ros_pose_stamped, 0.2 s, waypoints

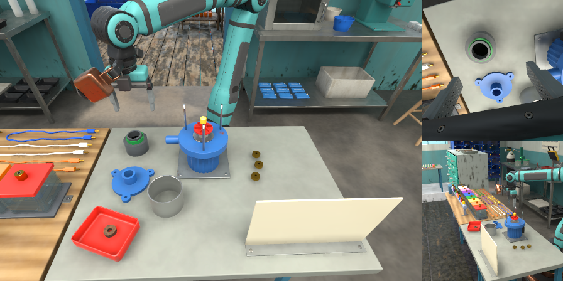R 323 -261 187, 0 1 -100, 0 100 1, 96. Camera 927 -60 582, -75 4 -66, 4 100 2
pose: {position: {x: 0.3234, y: -0.2605, z: 0.1874}, orientation: {x: 0.000, y: 1.000, z: 0.005, w: 0.001}}
gripper: {position: 0.0964}

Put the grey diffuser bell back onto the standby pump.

pose: {position: {x: 0.3145, y: -0.2857, z: 0.1213}, orientation: {x: -0.001, y: 1.000, z: 0.000, w: -0.002}}
